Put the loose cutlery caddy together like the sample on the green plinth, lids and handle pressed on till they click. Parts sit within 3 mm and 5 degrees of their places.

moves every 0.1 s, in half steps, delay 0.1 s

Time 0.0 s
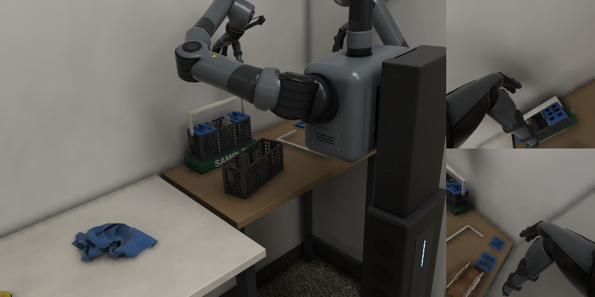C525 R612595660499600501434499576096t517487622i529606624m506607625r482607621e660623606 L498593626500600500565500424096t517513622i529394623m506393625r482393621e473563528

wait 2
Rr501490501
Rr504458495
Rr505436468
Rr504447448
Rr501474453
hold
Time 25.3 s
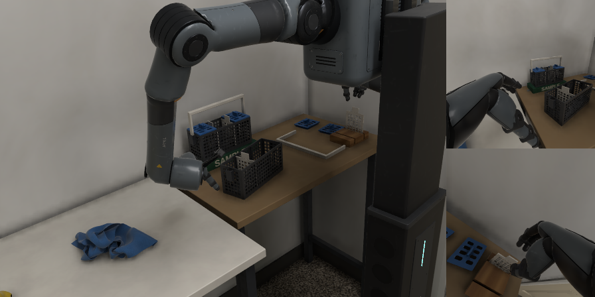C525 R614639648499600500579501561039t517519623i526574625m506574624r487540567e641605556 L473640512533576556558530424096t517513622i529394623m506393625r482393621e478530441

hold
hold
hold
hold
hold
R501522502t500504500i500495500m500495500
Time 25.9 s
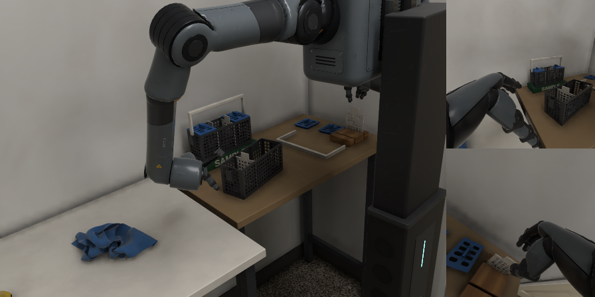C525 R616640648500600500580500561039t517519623i526574625m506574624r487540567e642605555 L473640512533576556558530424096t517513622i529394623m506393625r482393621e478530441

R499542503500498500500
R498546501
R500540500t500503501i500495500m500495500
R500536500i500495500m500495500
R500532500t499503500
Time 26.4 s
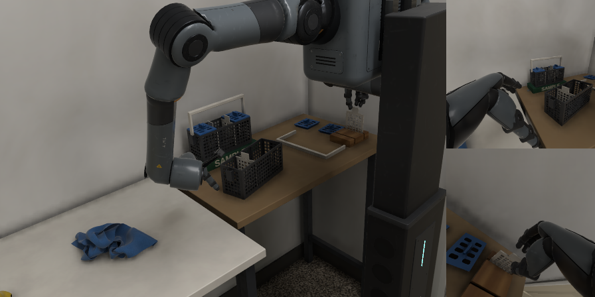C525 R616649648500600500579500561030t517523623i526569625m506569624r487540567e642605554 L473640512533576556558530424096t517513622i529394623m506393625r482393621e478530441

R500518500t499505500i500495500m500495500
Rt500505500i500495500m500495500
R500500500500498500500t500504500i500495500m500495500
Rt500505500i500495500m500495500
Rt500505500i500495500m500495500
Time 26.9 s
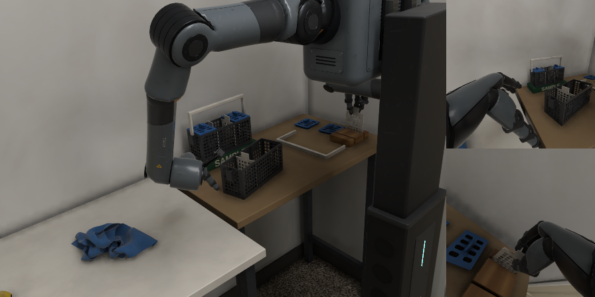C525 R616654648500600500579500562016t517529624i525561625m506561624r487540567e641605554 L473640512533576556558530424096t517513622i529394623m506393625r482393621e478530441

Rt500505500i500495500m500495500
Rt500505500i499495500m500495500
R500498500t500505500i499495500m500495500
R500484500t500505500i500496500m500496500
R500468500e506498504
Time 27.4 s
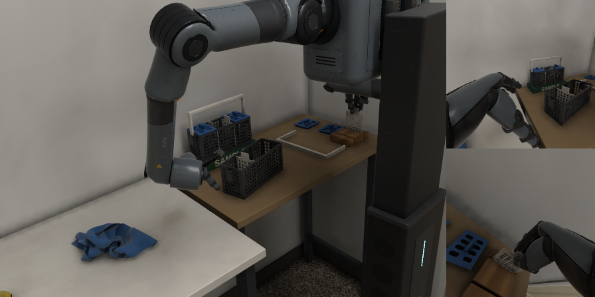C525 R616654648500600500578500562002t517535624i524554625m506554625r487540567e642605554 L473640512533576556558530424096t517513622i529394623m506393625r482393621e478530441

R500460500t502515494i499492496m500493496r500500499e507498505
R502458499t504530486i499485493m500486492r500500497e504500505
R502462499t506539477i498479489m500481487
R500472500m500482488r500500497
R498486501i498478489m500481488r500500497
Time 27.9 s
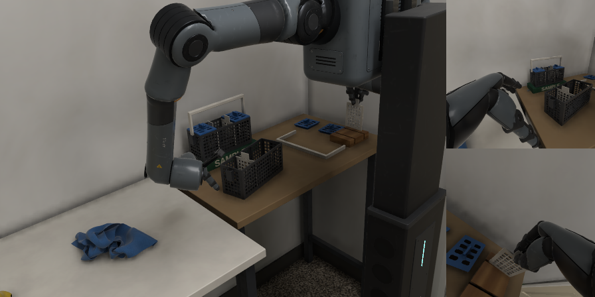C525 R616644648500600500578500562000t517539623i524552625m506552624r487541564e643605555 L473640512533576556558530424096t517513622i529394623m506393625r482393621e478530441

R500496500t506537479r500500497
Rr500500497
hold
R498498501r500501497
R485484501500498500500
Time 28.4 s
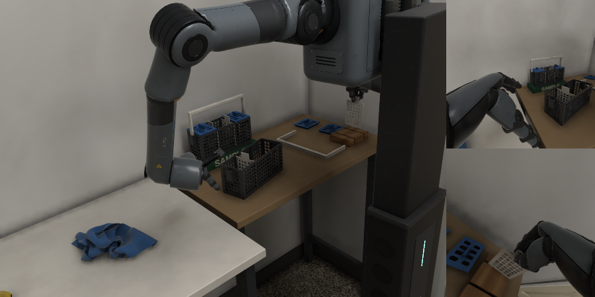C525 R616642648500600500579500562000t516539623i524553625m506552624r487541560e642605555 L473640512533576556558530424096t517513622i529394623m506393625r482393621e478530441

R467466501500492500500
R439458498500478500500r500501498
R416458496500462500500
R412462492500448500500e511496523
R419468488499438498500
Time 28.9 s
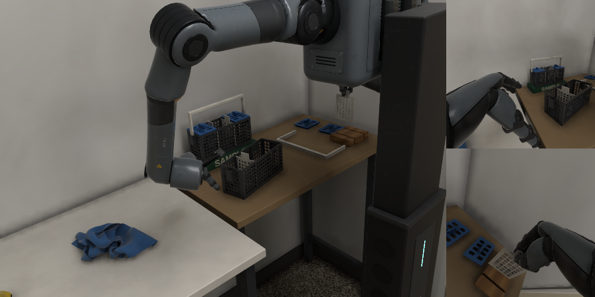C525 R603633648500600500567500574000t516539623i524553625m506552624r487542557e640606559 L473640512533576556558530424096t517513622i529394623m506393625r482393621e478530441

R429474486499434498500
R431478482500434500500
R434480479501434502500
R434482479502432499500e537482522
R433484477502432499500e536482529
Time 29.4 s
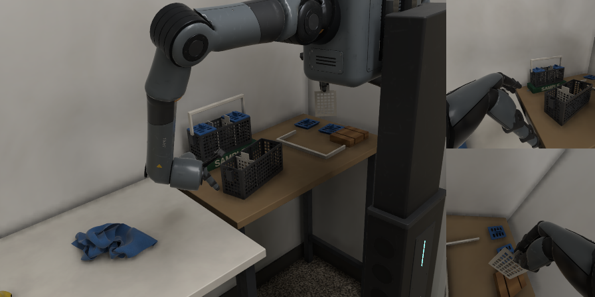C525 R582626643502600501512498599000t516539623i524552625m506552624r486542557e647603564 L473640512533576556558530424096t517513622i529394623m506393625r482393621e478530441

R434484474500432500500
R437484471501432502500
R435486467501432502500
R436488464501432502500
R438488464501432502500
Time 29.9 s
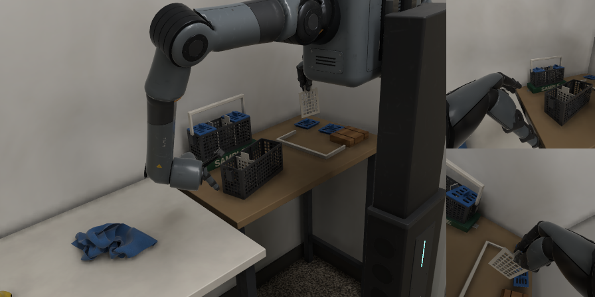C525 R565622635503600505450497587000t516539623i524552625m506552624r486542557e654598573 L473640512533576556558530424096t517513622i529394623m506393625r482393621e478530441

R439488461501432502500
R441490457501432502500
R443492456502432504500
R444492454502432504500
R445494451501432502500
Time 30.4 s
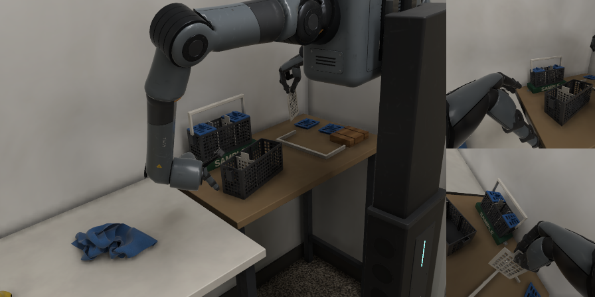C525 R548619624499600507408496539000t516539623i524552625m506552624r486542557e655593586 L473640512533576556558530424096t517513622i529394623m506393625r482393621e478530441

R447496450501432502500
R450496448499432503500
R451498446499432503500
R455500444499432503500
R456500441500432504500
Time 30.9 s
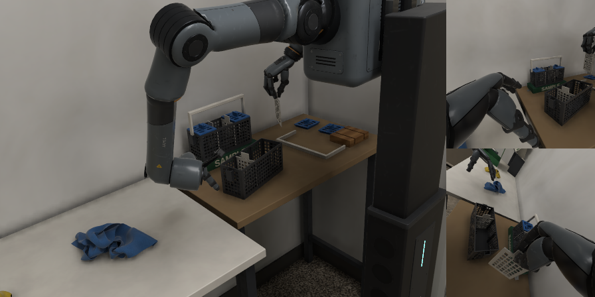C525 R534618609494600506403496476000t516539623i524552625m506552624r486542557e647587603 L473640512533576556558530424096t517513622i529394623m506393625r482393621e478530441

R454502433500434504500
R453504425499436503500
R454508420499448503500
R459514420498464501500
R472516438498480501500
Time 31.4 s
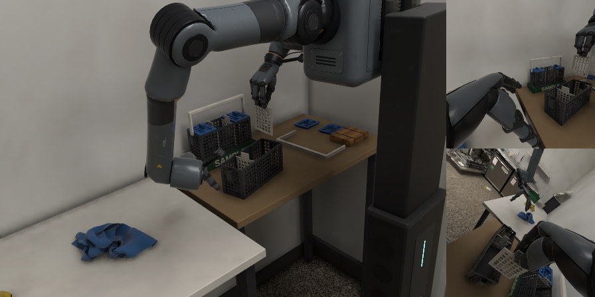C525 R522620590489599502433494426000t516539623i524553625m506552624r486542557e628586612 L473640512533576556558530424096t517513622i529394623m506393625r482393621e478530441

R485516460t507536480i498477488r500501500
R496510482500498500500
hold
hold
R498500501499500503500
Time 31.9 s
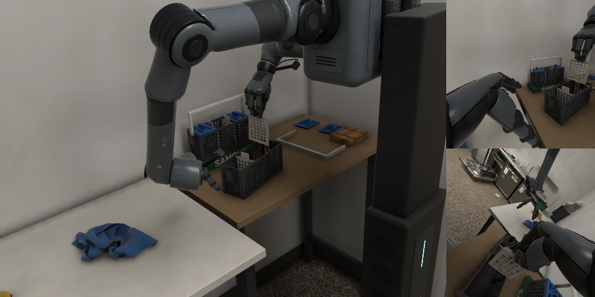C525 R518623580489599501441494419000t517539623i524552625m506552624r486543557e622588610 L473640512533576556558530424096t517513622i529394623m506393625r482393621e478530441

hold
R500500500500500500500
hold
hold
R506508499498498505500
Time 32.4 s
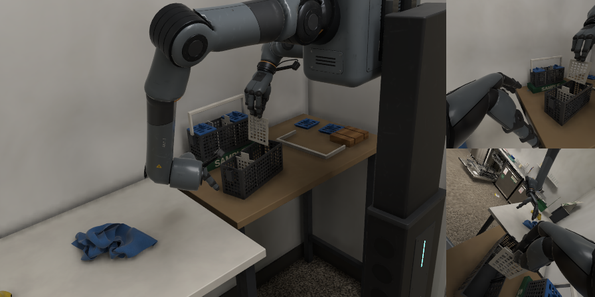C525 R517623580489599500441494419000t517539623i524552625m506552624r486543557e622588610 L473640512533576556558530424096t517513622i529394623m506393625r482393621e478530441

R511516499498496510500
R509516500498498510500
R504514500
R502514499
R499512498
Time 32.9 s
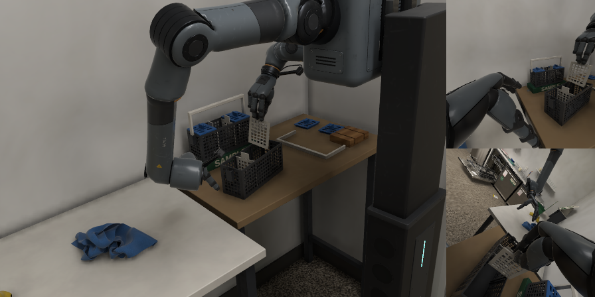C525 R519627580483599499443489419000t517539623i524552625m506552624r486543557e626589609 L473640512533576556558530424096t517513622i529394623m506393625r482393621e478530441

hold
hold
R501500502
hold
hold
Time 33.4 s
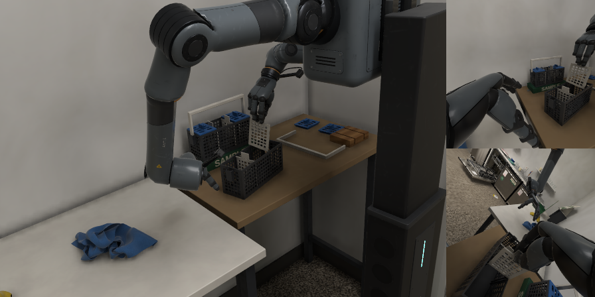C525 R519628580483599499443489419000t517539623i524552625m506552624r486543557e626589608 L473640512533576556558530424096t517513622i529394623m506393625r482393621e478530441

hold
R500500496
R503502492502498499500
R504504494
R503506496
R499508498499500498500
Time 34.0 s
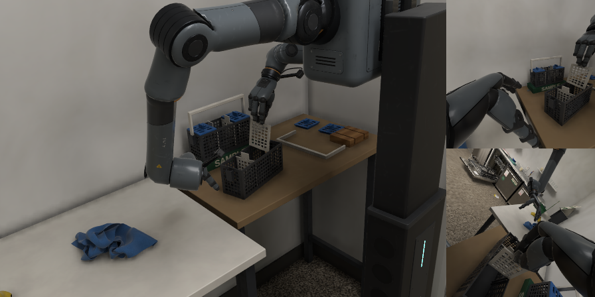C525 R519629579483599500444490418000t517539623i524552625m506552624r486543557e626589608 L473640512533576556558530424096t517513622i529394623m506393625r482393621e478530441

R496510502498500496500
R494514505495500494500
R489518510493500490500
R487518511490500489500
R489516510491500491500
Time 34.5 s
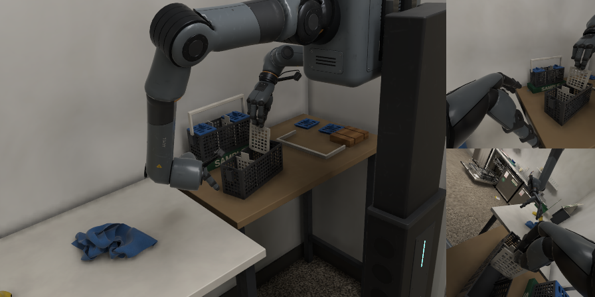C525 R518632580488599496443490418000t517539623i524552625m506551624r486543557e623590608 L473640512533576556558530424096t517513622i529394623m506393625r482393621e478530441

R492508506495500494500
hold
hold
hold
hold
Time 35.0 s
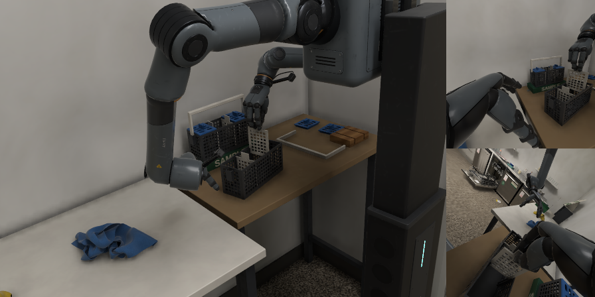C525 R516635581493599492442489419000t517539623i524552625m506551624r486543557e619590609 L473640512533576556558530424096t517513622i529394623m506393625r482393621e478530441

hold
R499522503
R499544503497502499500
R499558503
R498562501499500498500
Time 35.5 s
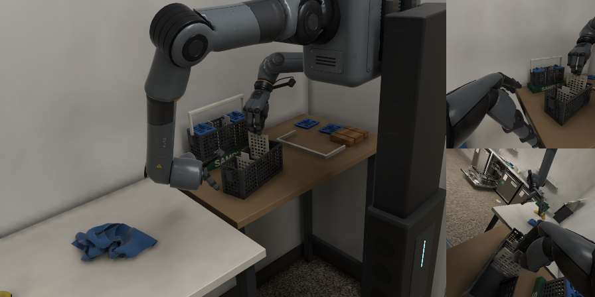C525 R516641582494599491442489419000t517539623i524552625m506551624r486543557e619591608 L473640512533576556558530424096t517513622i529394623m506393625r482393621e478530441

R499558498
R500548500
R500534500
R500522500
hold
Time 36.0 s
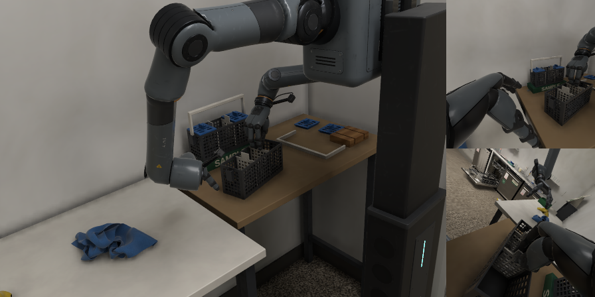C525 R516654582495599491442489419000t517539623i524552625m506551624r486543557e617593604 L473640512533576556558530424096t517513622i529394623m506393625r482393621e478530441

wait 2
R500502500t505528486i499482491m500485491
R500504500t502510497i499494498m500495498
Rt500499500i500501500m500501500
Rt500499500
Rt500499500i500502500m500502500
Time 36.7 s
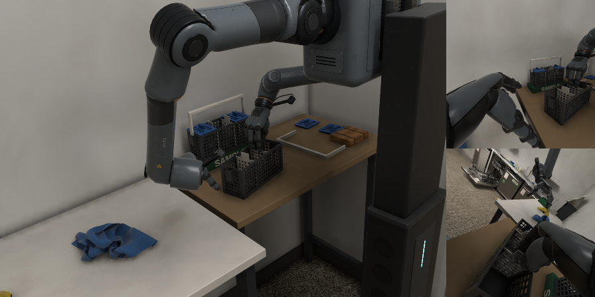C525 R516655582494599491442489419000t517538623i524553625m506552625r486543557e617593604 L473640512533576556558530425096t517513622i529394623m506393625r482393621e478530441

R500500500t500498500i500502500m500502500
R500478500t500495500i501507500m500507500r500499502
R504456505t500488500i501512500m500513500r500499505
R519454522500502500500t500485500i502516500m500517500r500499505
R539464539500506500500t500487500i501514500m500514500r500499505
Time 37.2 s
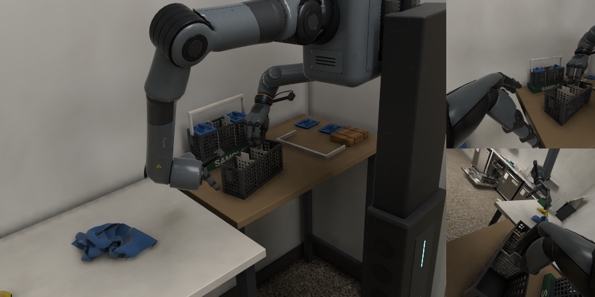C525 R516650582494599491442489419012t517532623i525560625m506560624r487542558e618592605 L473640512533576556558530424096t517513622i529394623m506393625r482393621e478530441

R562480563502520499500t500493500r500499505e573488504
R580496583501534497500r500499504
R587506591501548497500r500499503
R588510593503558496500
R588514590503562496500
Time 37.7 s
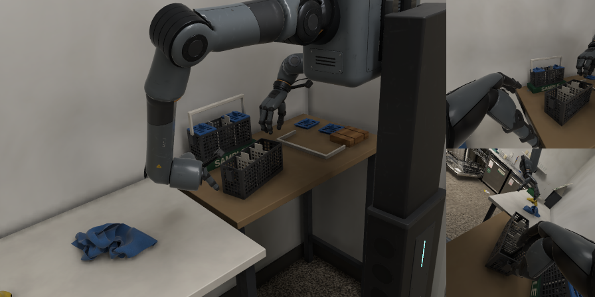C525 R533646601493600494423491436038t517520623i526574625m506574624r487541566e640588606 L473640512533576556558530424096t517513622i529394623m506393625r482393621e478530441

R586514590502564495500
R584516590502564495500
R586518594502564495500e561490448
R588520593500564496500
R588522593500566496500
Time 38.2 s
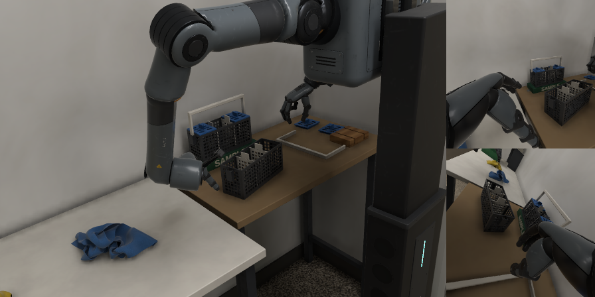C525 R557649627495600499401494491038t517520623i526574625m506574624r487540566e662582595 L473640512533576556558530424096t517513622i529394623m506393625r482393621e478530441

R588522593502566495500
R587524591500564496500
R586526590499562494500
R584530590499558494500
R578534582500544496500
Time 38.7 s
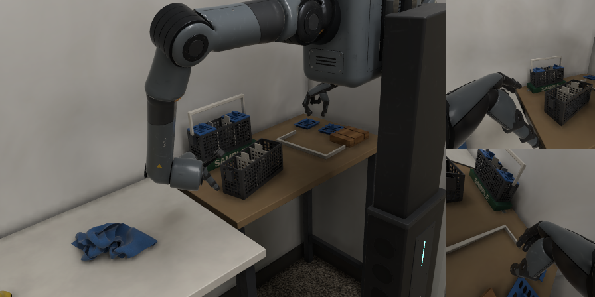C525 R581655652498600500413498550038t517520623i526574625m506574624r487540566e668585583 L473640512533576556558530424096t517513622i529394623m506393625r482393621e478530441

R565536571499528498500
R547536551500516500500
R527532529
R510518511
hold
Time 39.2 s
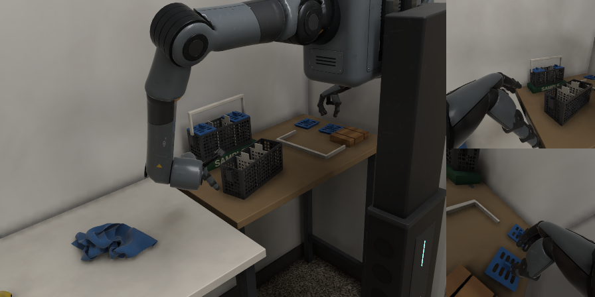C525 R597664669499600500428500570038t517520623i526574625m506574624r487540566e665587584 L473640512533576556558530424096t517513622i529394623m506393625r482393621e478530441

R499500498
hold
hold
R504520498500502500500t500503500i500496500m500497500
R507538497t500505500i499494500m500495500
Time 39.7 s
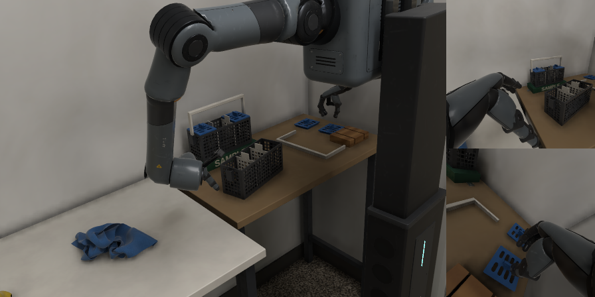C525 R597664669499600500428499570038t517520623i526574625m506574624r487540566e664588584 L473640512533576556558530424096t517513622i529394623m506393625r482393621e478530441

R505544497i499494500
R502540499t500504500i499494500m500495500
R500534500t500503500i499494499m500495500
R499528498t500503500i499494499m500495500
R500516500t500504500i499494500m500495500
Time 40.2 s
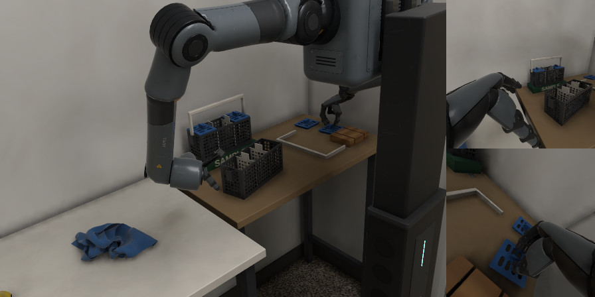C525 R598675669499600500429500570025t517525623i525566625m506567624r487540566e660591584 L473640512533576556558530424096t517513622i529394623m506393625r482393621e478530441

R500506500t500504500m500495500
Rt500504500i500496500m500495500
Rt500504500i499494500m500495500
Rt500504500m500495500
Rt500504500i500495500m500495500
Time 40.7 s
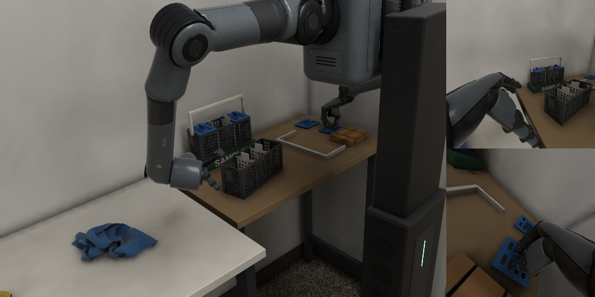C525 R598677669499600500429499570012t517531623i525558625m506559625r487540566e659591584 L473640512533576556558530424096t517513622i529394623m506393625r482393621e478530441

Rt500504500i500495500m500495500
R502496499t500504500m500495500
R502480499t501506498i500496498m500497498
R501462502t503522491i499489494m500491494r500500498
R501460502t505535482i499482490m500485490r500500497
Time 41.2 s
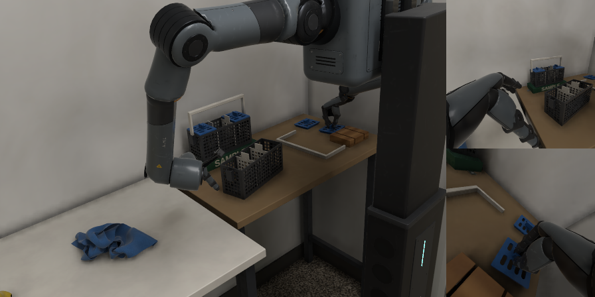C525 R598675669499600500429499570003t517534624i524553625m506553625r487540566e660591583 L473640512533576556558530424096t517513622i529394623m506393625r482393621e478530441

R502466499t505538479i498479489m500483489e510496493
R500482500t505537480m500483490r500500497e504500494
Rr500500497
R500500500
Ri498478489r500500497
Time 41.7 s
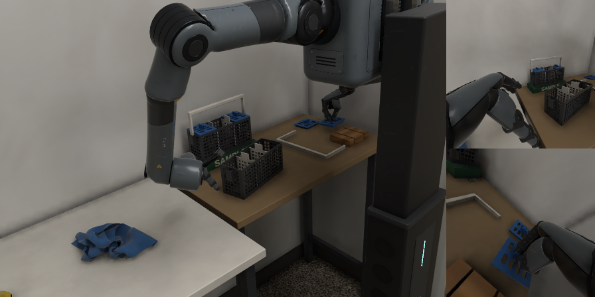C525 R598668669499600500429499570000t516537622i524553624m506553624r487540562e663589582 L473640512533576556558530424096t517513622i529394623m506393625r482393621e478530441

R499496498
R490480489
R478464477500498500500r500501498
R458454456500492500500
R440450436500484500500
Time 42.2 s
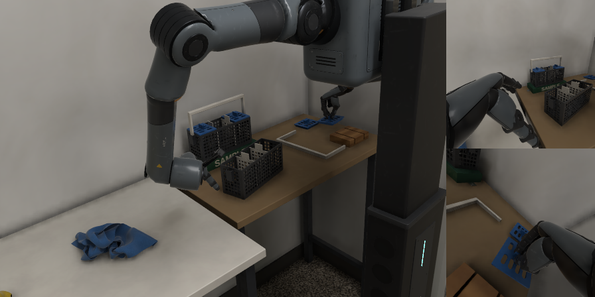C525 R595664666499600500428499570000t516537622i524553624m506553624r487541559e664589581 L473640512533576556558530424096t517513622i529394623m506393625r482393621e478530441

R428452424500474500500r500501499
R422456418500466500500
R419460415499458503500
R419464415499452503500
R416466414498450501500
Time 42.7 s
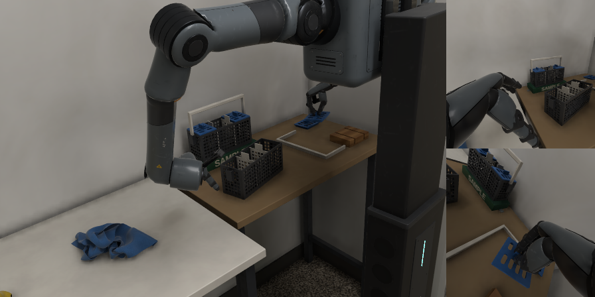C525 R576652645499600500412499548000t516537622i524553624m506553624r487542557e667587579 L473640512533576556558530425096t517513622i529394623m506393625r482393621e478530441

R416470414498452501500
R415474412499452503500
R414476410499450503500e461510539
R414476410496450502500e449516541
R415480412496452502500
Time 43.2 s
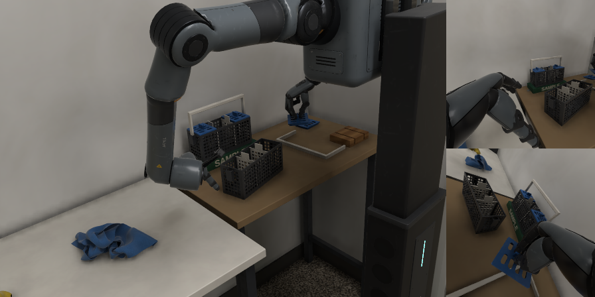C525 R553644620498600500400498504000t516537622i524553624m506553624r487542557e661587590 L473640512533576556558530424096t517513622i529394623m506393625r482393621e478530441

R415482412498452501500
R414484410499452503500
R414488410497452504500
R414490410498452501500
R413492409498450501500
